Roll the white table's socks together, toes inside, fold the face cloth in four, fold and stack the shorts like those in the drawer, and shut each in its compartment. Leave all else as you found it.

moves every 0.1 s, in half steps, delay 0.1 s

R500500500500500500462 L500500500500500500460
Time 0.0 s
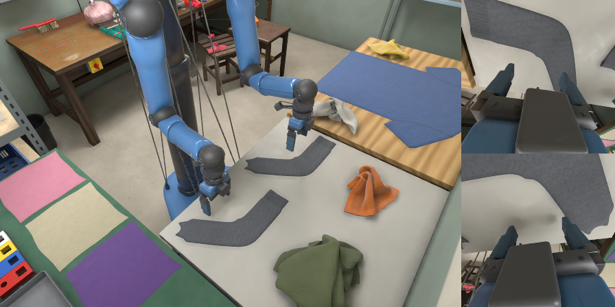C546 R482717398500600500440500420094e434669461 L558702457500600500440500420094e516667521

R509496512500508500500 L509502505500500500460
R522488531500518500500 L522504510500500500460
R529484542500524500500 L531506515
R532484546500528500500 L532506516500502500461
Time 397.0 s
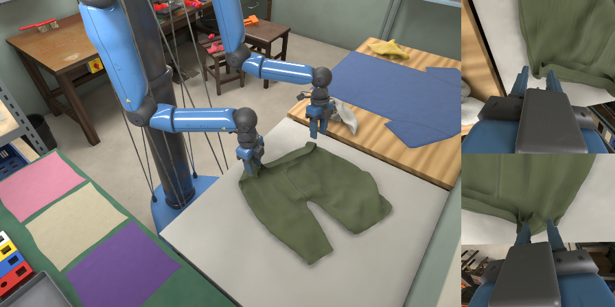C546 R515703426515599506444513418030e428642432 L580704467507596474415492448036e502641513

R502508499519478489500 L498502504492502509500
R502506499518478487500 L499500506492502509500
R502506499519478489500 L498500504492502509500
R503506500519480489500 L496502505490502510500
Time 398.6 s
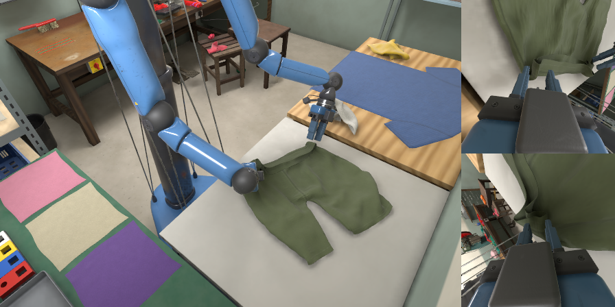C546 R515715429515568572509571430030e442640423 L577711468471579445421448467036e519637514

hold
R498498501500500500500
hold
L498500501
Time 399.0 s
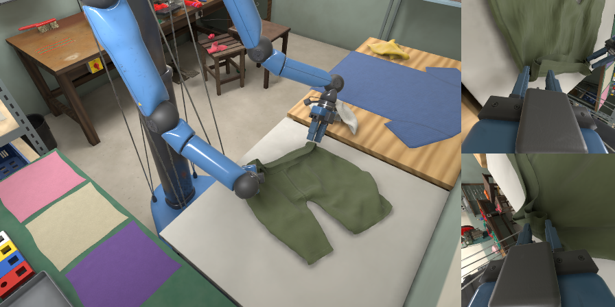C546 R515716429513566574512573433030e446638420 L577711468469577444422446470036e523635514

hold
hold
hold
L498500501
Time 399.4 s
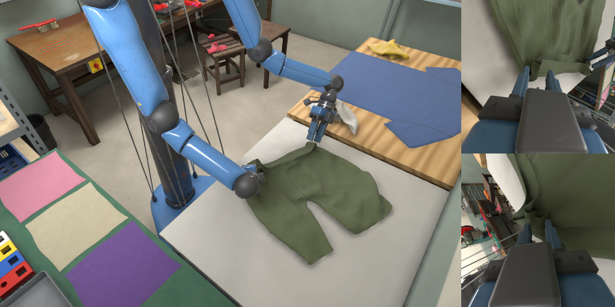C546 R515716429513566574512573433030e446638420 L577712468469577444422446470036e522635514

hold
hold
hold
R500502500 L499504498
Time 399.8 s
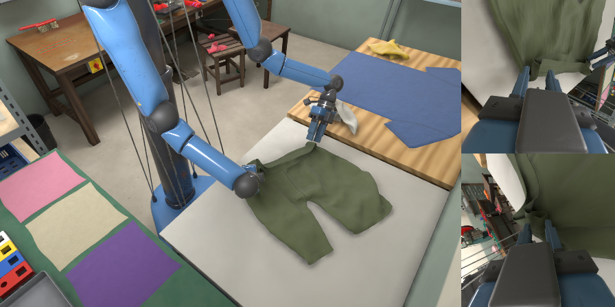C546 R515716429513566574512573433030e446638420 L576712468469577444422446470036e522635514

R500504503 L498508494
R499504506 L497508492502500499500
R499504506 L497506492
R500502510 L495508494
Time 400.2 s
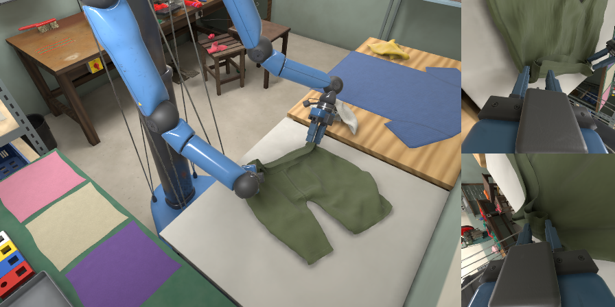C546 R515717430513566574512573433030e446638420 L576713467469577445421446469036e522635513

R499500516 L495508494
R499498518 L496508495
R500498517 L496508495
hold
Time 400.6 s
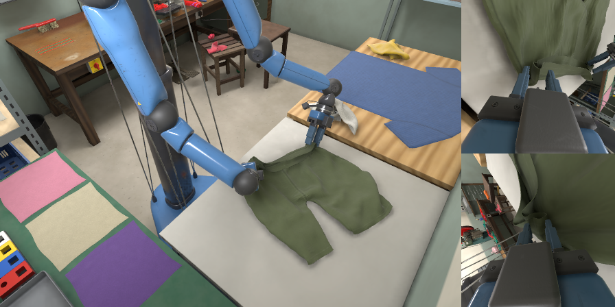C546 R515717433513566574512573433030e445639422 L575715466469577445421446469036e523635513

R500500503 L500502500
L500500500
hold
hold
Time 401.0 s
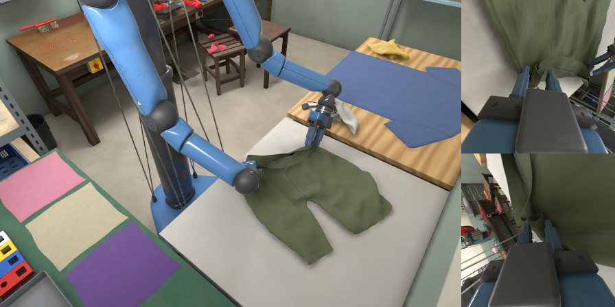C546 R515717434513566574512573433030e445639422 L575716465469577445421446469036e523635512

hold
hold
L500500500
hold
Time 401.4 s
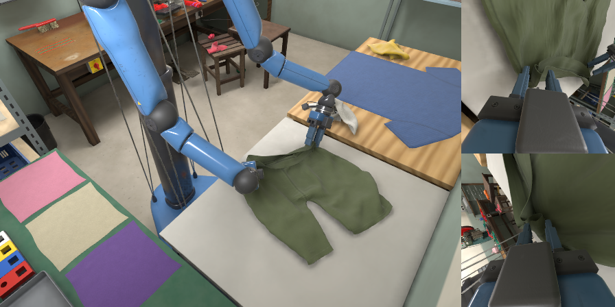C546 R515717434513566574512573433030e445639422 L575716465469577445421446469036e523635512

hold
hold
hold
R500498500500500500470 L500500500500500500464
hold
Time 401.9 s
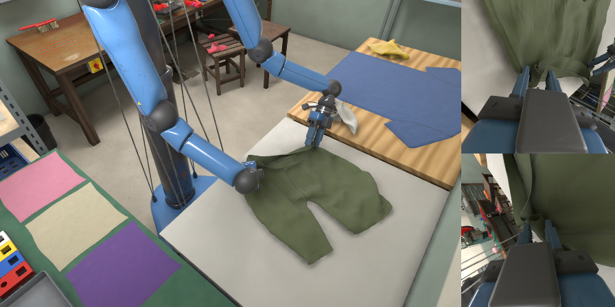C546 R515717434513566574512573433030e445639422 L575716465469577445421446469036e523635512

hold
L500498500
hold
hold
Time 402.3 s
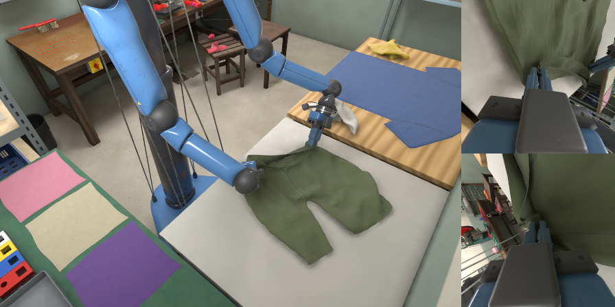C546 R515717434513566574512573433002e445639422 L575716465469577445421446469003e523635512

hold
hold
hold
hold
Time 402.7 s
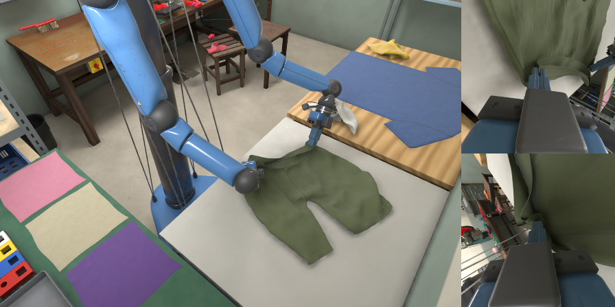C546 R515717434513566574512573433000e445639422 L575716465469577445421446469003e523635512

hold
hold
hold
hold
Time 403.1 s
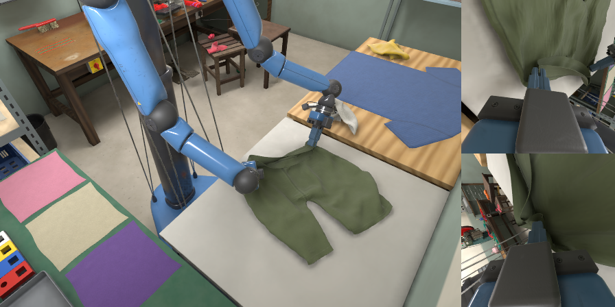C546 R515717434513566574512573433000e445639422 L575716465469577445421446469003e523635512

L500498500
hold
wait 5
R499494496500500500540
R498486491
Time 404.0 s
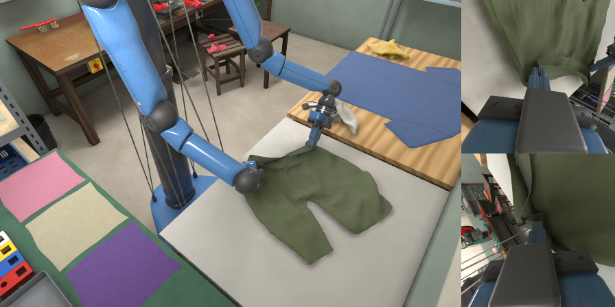C546 R515717434513566574512573433000e445639422 L575715465469577445421446469003e523635512

R497482490
R497482490498500501500
R500484493488502501500
R502486496477504499500
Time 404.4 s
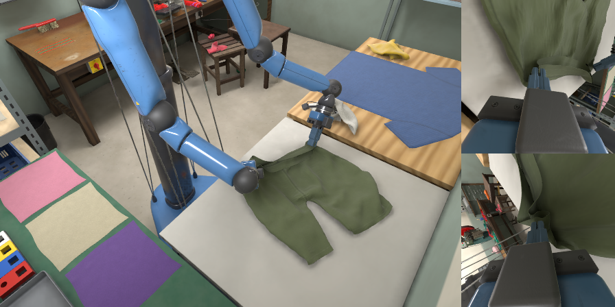C546 R514713432513566574511573432009e443639423 L575715465469577445421446469003e523635512

R499486498474504499500
R499486498476504501500
R500486497474504502500
R502486496476504501500
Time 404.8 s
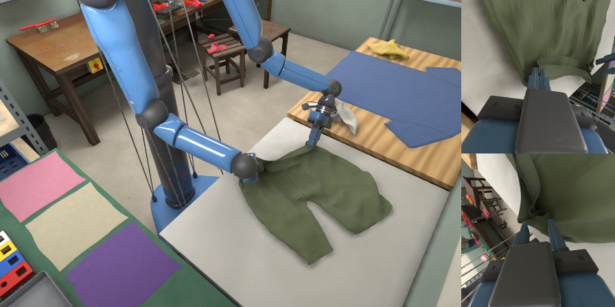C546 R514710431515579560509559420040e436641427 L575715465469577445421446469003e523635512

R500490497484504499500
R500496500
hold
hold
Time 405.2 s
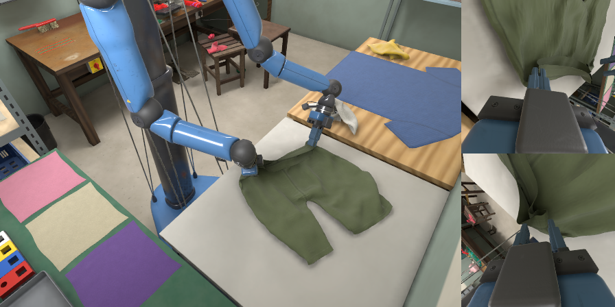C546 R515708431516585549507549413040e432642430 L575715465469577445421446469003e523635512

hold
hold
R500500500
hold
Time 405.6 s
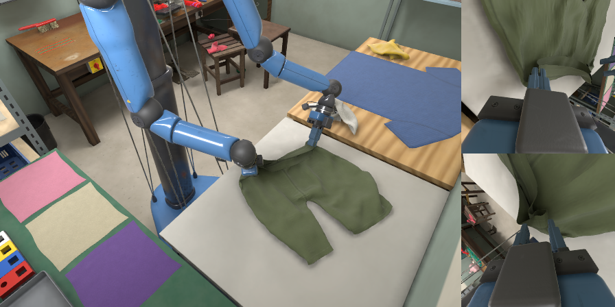C546 R515708431516585550507549413040e432642430 L575715465469577445421446469003e523635512

R500500500492498499500
R501504502480498500500
R501504502474498499500
R501504502472498499500
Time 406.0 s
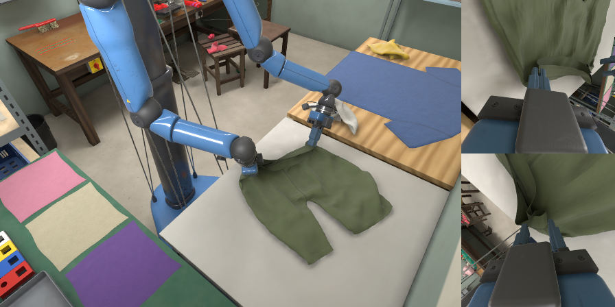C546 R515709431516589543508543410040e431642430 L575716465469577445421446469003e523635512

R501504502472498499500
R501504502473498500500
R501504502474498499500
R501504502473498497500
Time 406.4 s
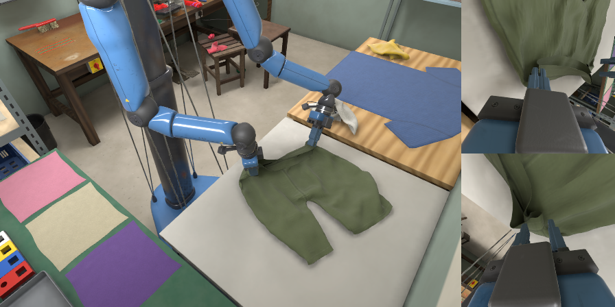C546 R515710431516596524509522403040e428642432 L575715465469577445421446469003e523635512

R501510502473500497500
R500518503474504499500
R500524503473504497500
R500526503473504497500
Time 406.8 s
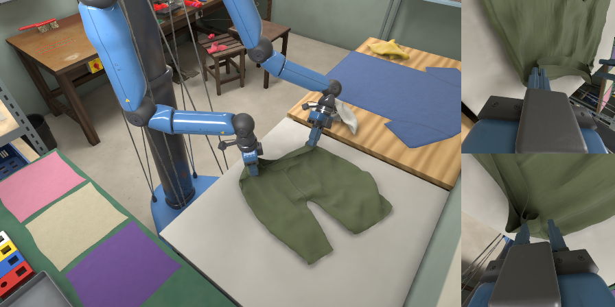C546 R515712431517598504509502400040e426642433 L575715465469577445421446469003e523635512

R501524502482504499500
R500520500
R500520500
R500522500
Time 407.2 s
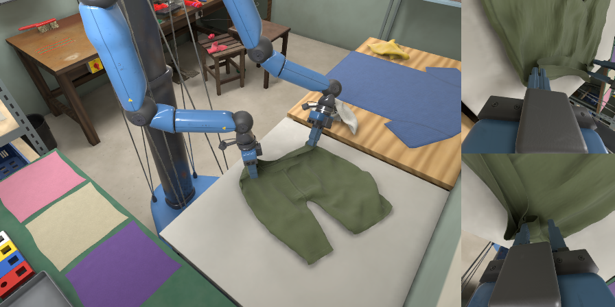C546 R515718432518598490507488401040e427642433 L575715465469577445421446469003e523635512

R500514500
hold
R498500501
hold
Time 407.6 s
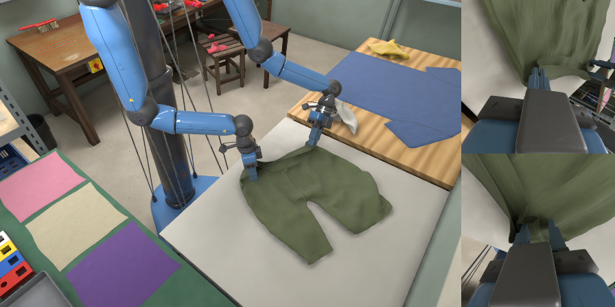C546 R515721432518598490507489401040e428642433 L575715465469577445421446469003e523635512

hold
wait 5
R500502500
hold
hold
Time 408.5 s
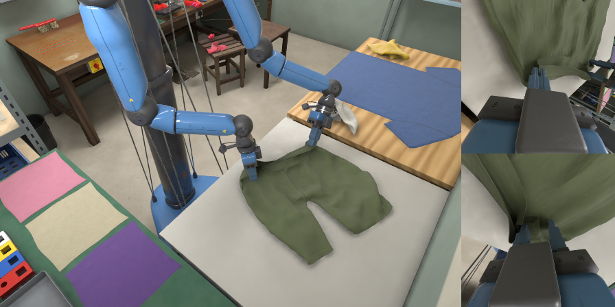C546 R515721432518598490507489401040e428642433 L575715465469577445421446469003e523635512

hold
hold
R500500500500500500460
hold
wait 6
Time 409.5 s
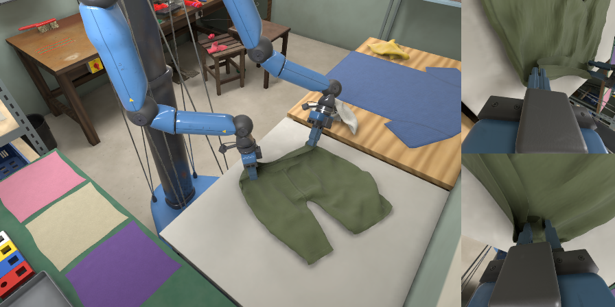C546 R515721432518598490507489401022e428642433 L575715465469577445421446469003e523635512

hold
hold
hold
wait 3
R500484493506510495500 L500486497496500498500
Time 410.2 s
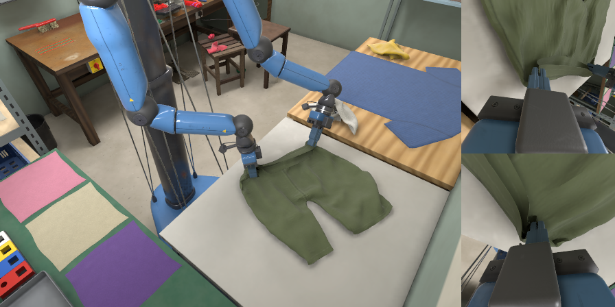C546 R515721432518598490507489401003e428642433 L575715465469577445421446469003e523635512

R498468487514518492500 L499472496495500496500
R496464485516522491500 L499466496495498496500
R498462484516522488500 L499466496495500496500
R499462486516522488500 L501466494495500496500
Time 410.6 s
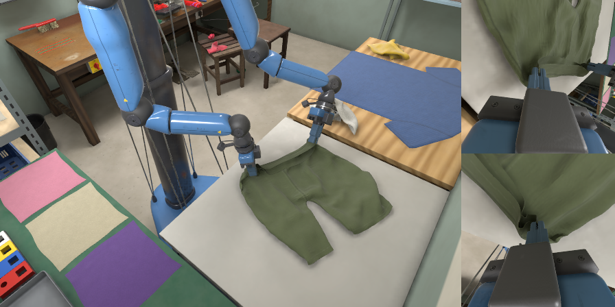C546 R515713429524597498491500400003e422642433 L575709464471576442420448471003e518637513

R501462484516522488500 L501466494493500498500
R504456475512520483500 L503462490492498496500
R507450465508518477500 L503458488490496493500
R507448462507516472500 L505456486488496491500
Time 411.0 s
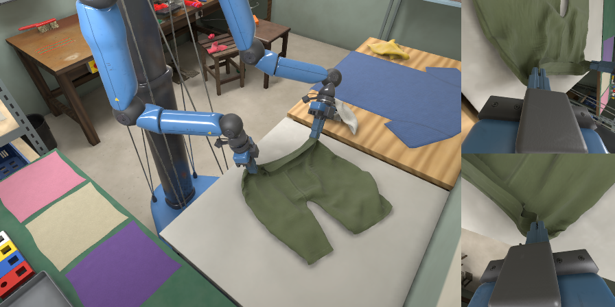C546 R516705424535594503478511403003e417642434 L576702463474574438419449472003e515638514

R506446461507518472500 L505454486488496491500
R506446461507518472500 L505454486490496493500
R507446462506516471500 L505456486490496493500
R507448462506516471500 L505456486488496491500
